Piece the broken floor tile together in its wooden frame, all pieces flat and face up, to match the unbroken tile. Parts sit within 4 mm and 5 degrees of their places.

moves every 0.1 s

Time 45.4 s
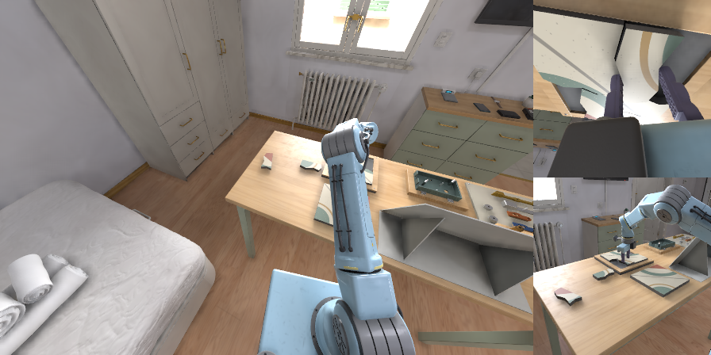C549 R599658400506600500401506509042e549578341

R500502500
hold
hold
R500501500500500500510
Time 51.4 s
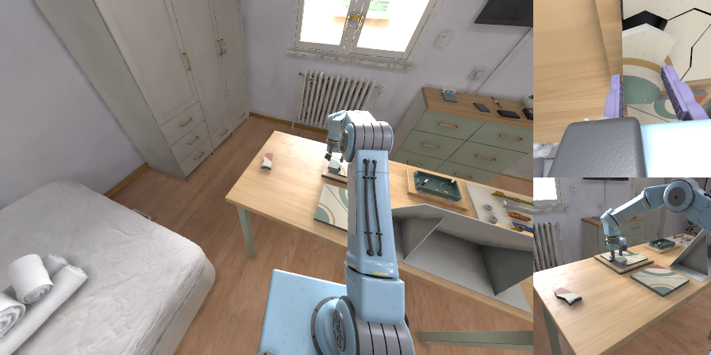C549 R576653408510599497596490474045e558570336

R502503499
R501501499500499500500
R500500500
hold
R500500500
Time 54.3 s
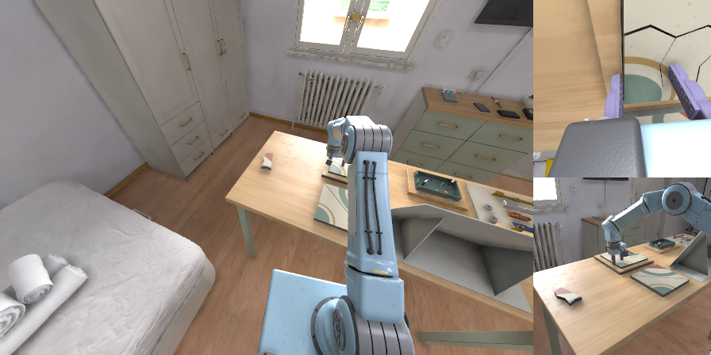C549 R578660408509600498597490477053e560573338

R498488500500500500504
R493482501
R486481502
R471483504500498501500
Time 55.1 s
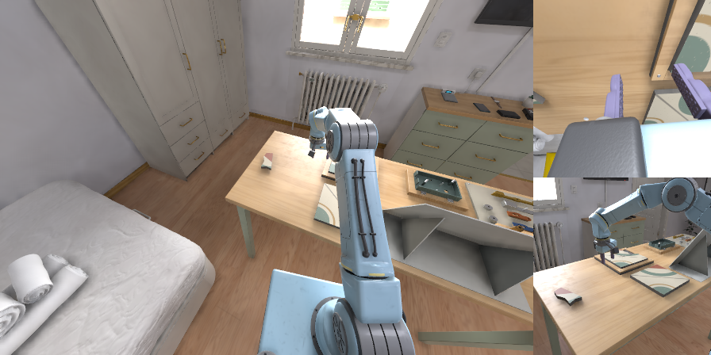C549 R553649411507600499598493481057e547569336

R435501508500496503500
R436500507500496503500
R435500507500497502500
R437503507501497502500
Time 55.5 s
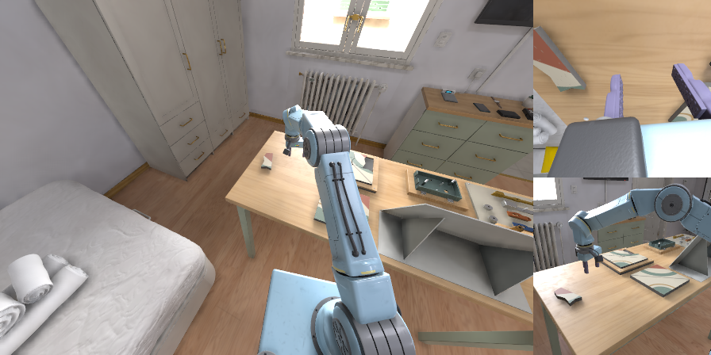C549 R524650415504600499599496486057e533575338

R438505507501496502500
R442508507500497502500
R451512506500498502500
R467511504501498502500
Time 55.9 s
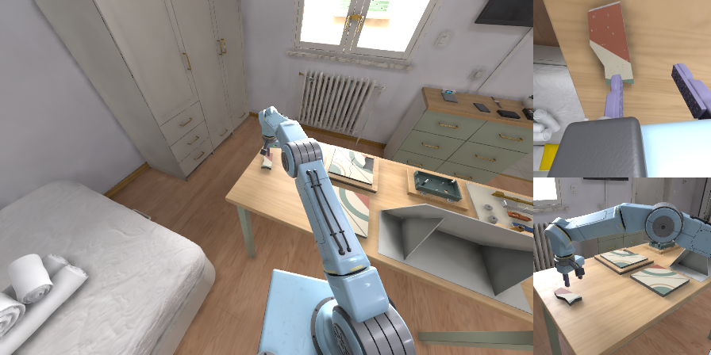C549 R502652417501600499600499491057e521588341

R479509503
R491505502
hold
hold
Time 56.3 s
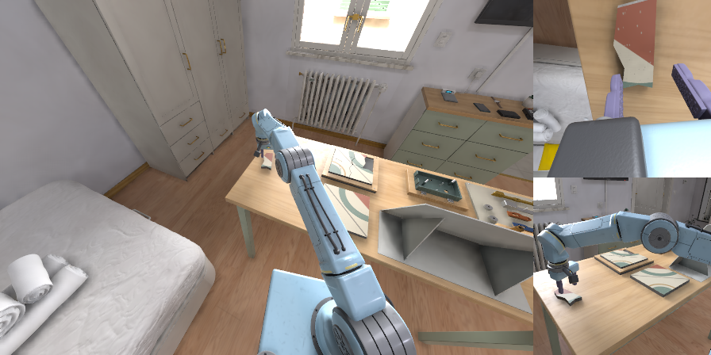C549 R494655418500600500600500492057e518593341

R499509500499499500500
R498518500
R498519500
R499512500500500500460
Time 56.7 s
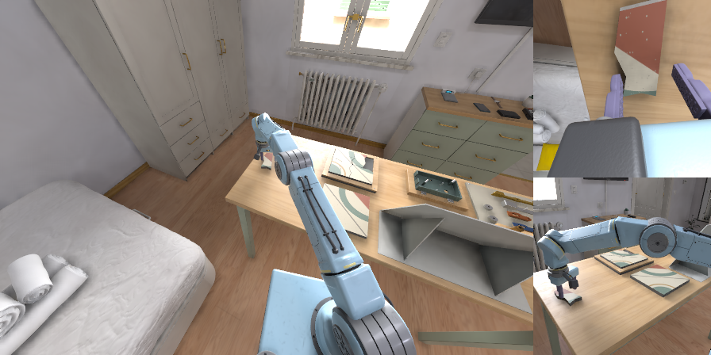C549 R493660418500600499600500493057e518597342

R501506500500500500460
R502502500500500500460
R502500500501500500460
R501500500501500500490
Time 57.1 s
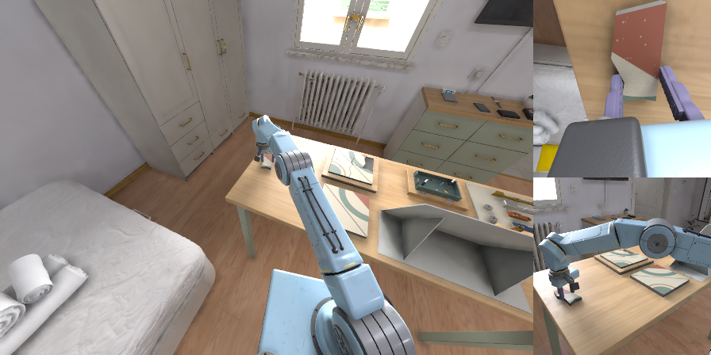C549 R494663418500600500600500493042e518597342

R500500500500500500490
R500500500500500500490
hold
hold
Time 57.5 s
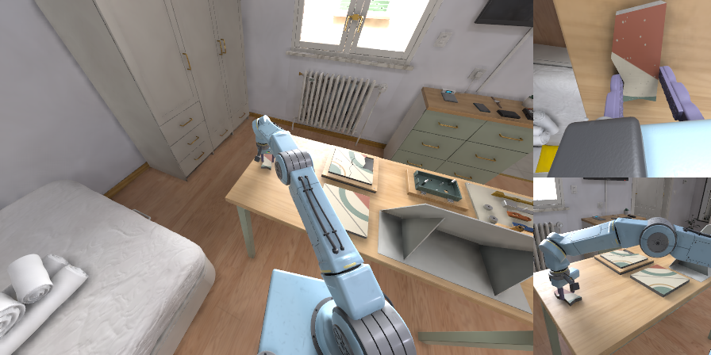C549 R494663418500600500600500493042e518596342

R500492500
R501484500
R507476500
R516475499500501500500
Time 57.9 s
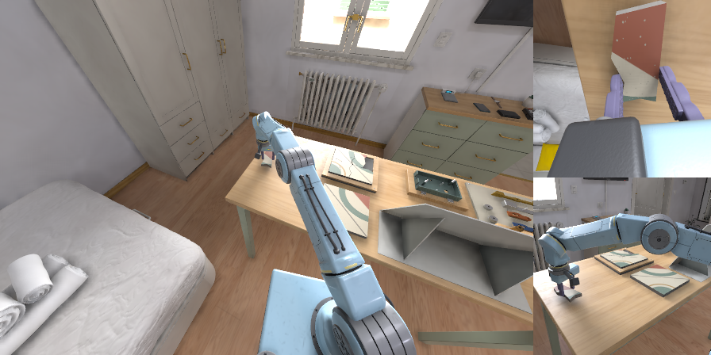C549 R494658418500600500600500493042e519593342

R531479498500503501500
R545484498500503501500
R557488497500504501500
R563492496500505501500
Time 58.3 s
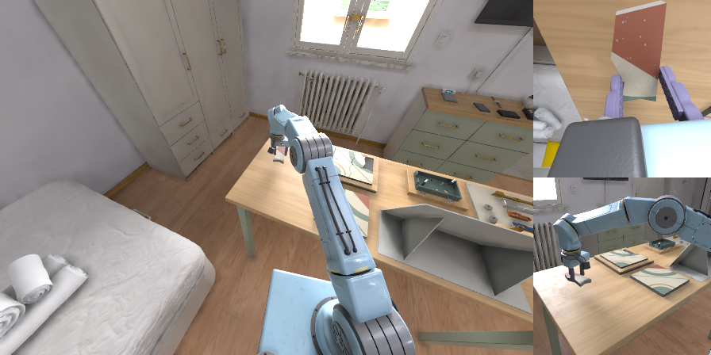C549 R509650418499600500599501489042e529580340

R566496496500505501500
R566498496500505501500
R565498496500505501500
R566498496500505501500
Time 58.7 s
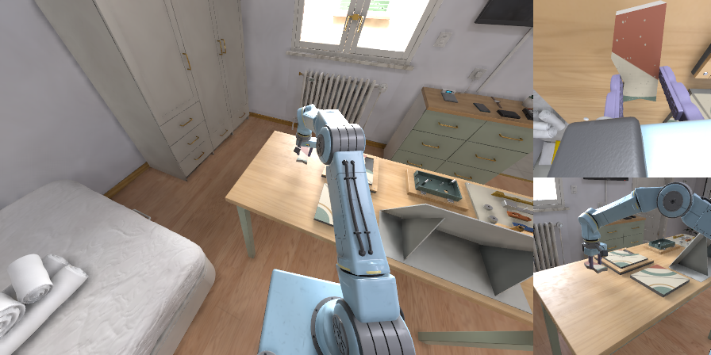C549 R538649416497600500598503481042e546572338

R566499497500505501500
R566499496500505501500
R567499496500505501500
R566499496501505501500
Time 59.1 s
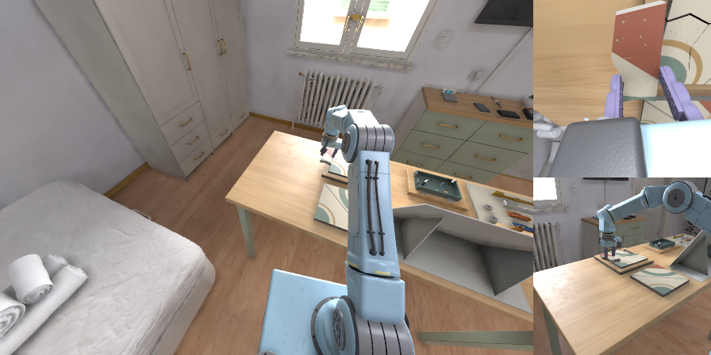C549 R571648414494600501596506473042e562572337

R565500496501505501500
R565499496501505501500
R566501497500505501500
R566503496500505501500
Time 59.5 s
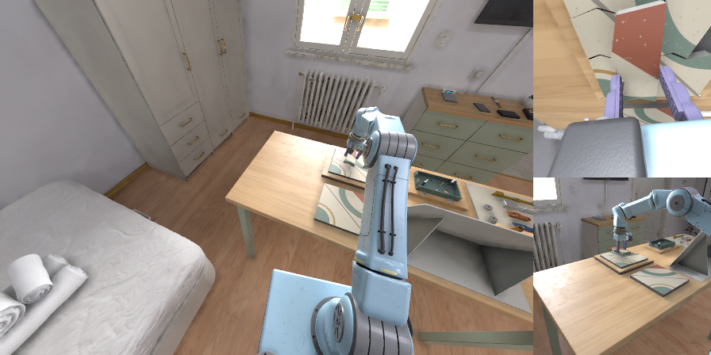C549 R596648412493600502594507467042e578578336

R558506496501504501500
R550506497501504500500
R536507498500503500500
R521506499500502500500
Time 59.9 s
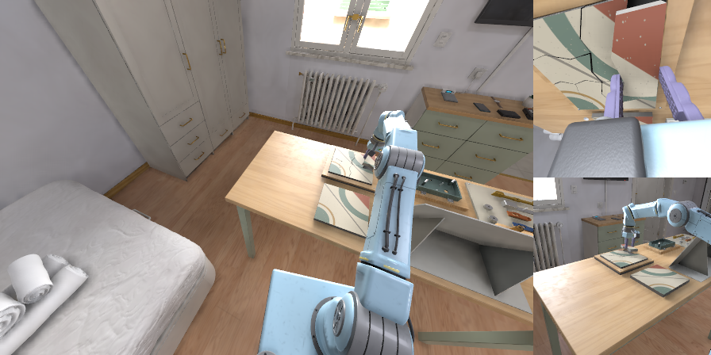C549 R620651411492600503592509461042e590591336

R509502499
R503500500
hold
hold
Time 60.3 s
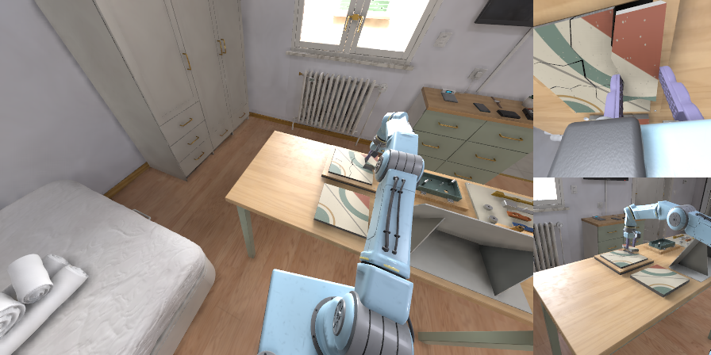C549 R624652411492600503591509460042e592594337

R500505500
R500510501
R499510501500499501500
R499506500
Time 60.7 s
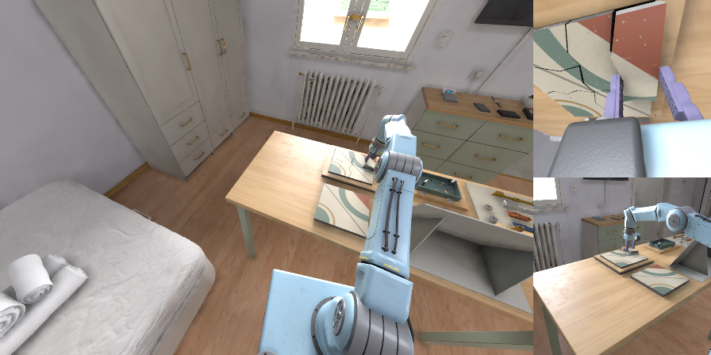C549 R624655411491600503591509461042e592596337

R498504499
R497503500
R497502500
R499503500
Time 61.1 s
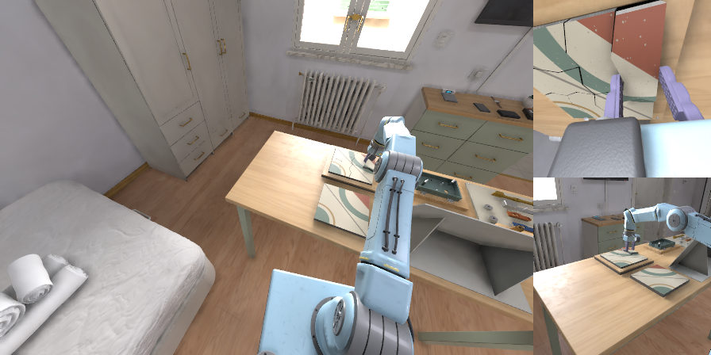C549 R623657411491600503591510461042e592595337

R499505500
R499505500
hold
hold
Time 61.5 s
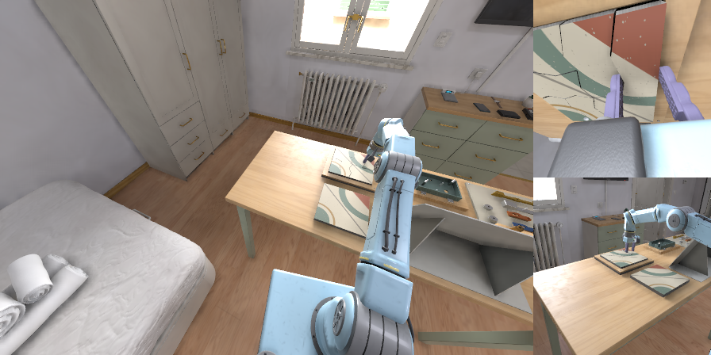C549 R623659411491600503591510461042e592595337

R500500500
hold
R500500500500500500510
R500500500500500500508
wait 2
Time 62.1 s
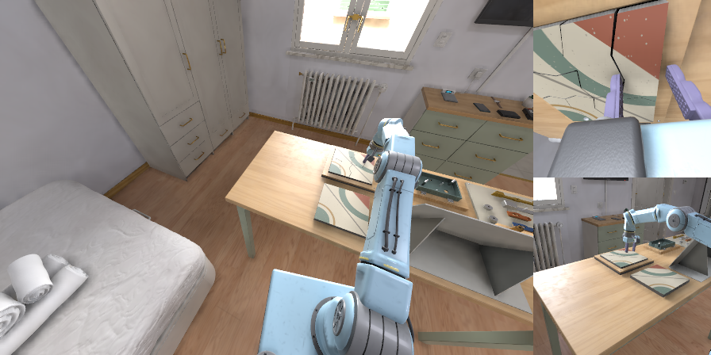C549 R623659411491600503591510461050e592595337

hold
R499494500
R499487500500500500522
R497480498499499500500
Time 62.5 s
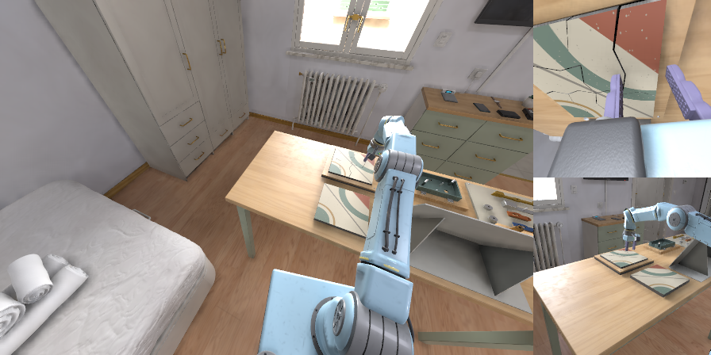C549 R622655411491600503592510461052e591594337

R495477494497498501500
R491475488495496502500
R487475483493494503500
R483474478492492504500
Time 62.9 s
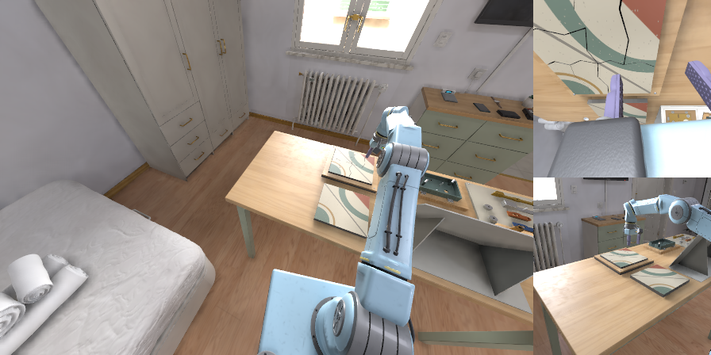C549 R618644405488599495594510467072e589586335

R482474476490491505500
R483472477491491506500
R486474481492493505500
R490480486494495503500
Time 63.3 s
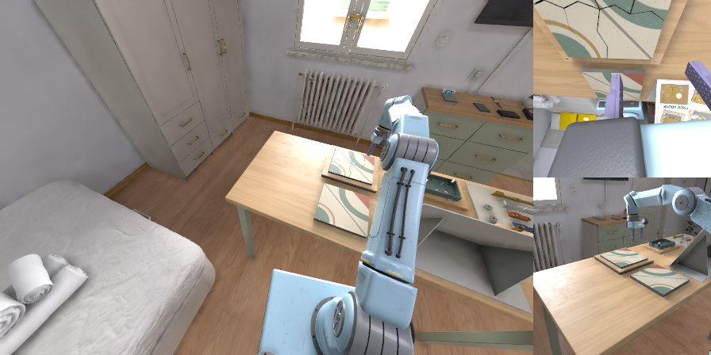C549 R611633396482597481596513476072e586577333

R493488491496496502500
R497494496
R499498499
hold
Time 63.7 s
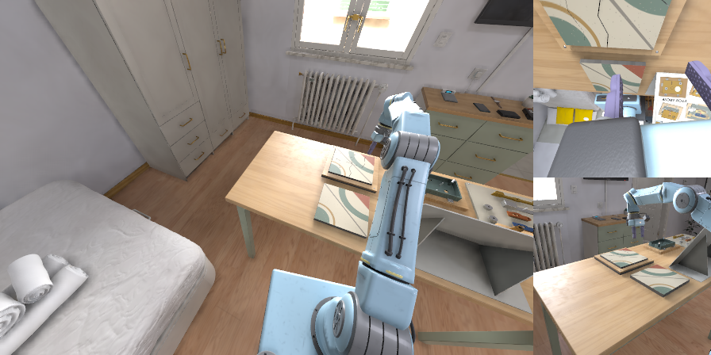C549 R610630394482596478597514478072e585575332

hold
hold
hold
hold
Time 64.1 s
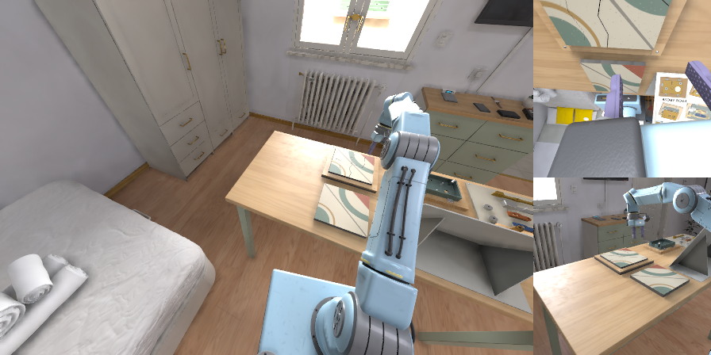C549 R610630394482596478597514478072e585575332

hold
hold
hold
hold
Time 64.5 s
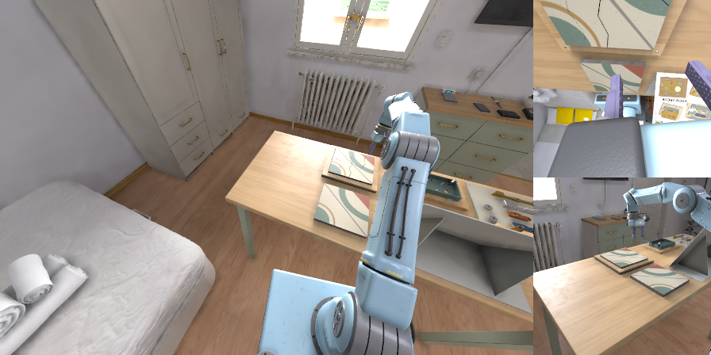C549 R610630394482596478597514478072e585575332

done
